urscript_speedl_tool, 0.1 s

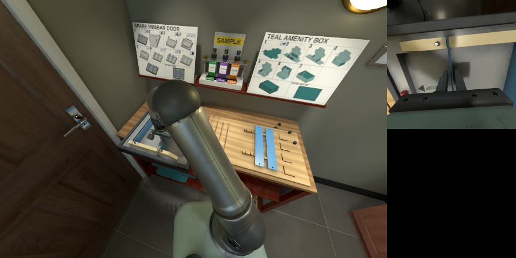R -169 633 454, 0 100 0, -95 0 32, 16. Base. Camera 697, 0 75 66, 100 0 0

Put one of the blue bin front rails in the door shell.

speedl(in_tool([0.000, 0.000, -0.059, 0.00, 0.00, 0.00]), a=5)
rq_move(218)
set_base([0.000, 0.000, 0.00])
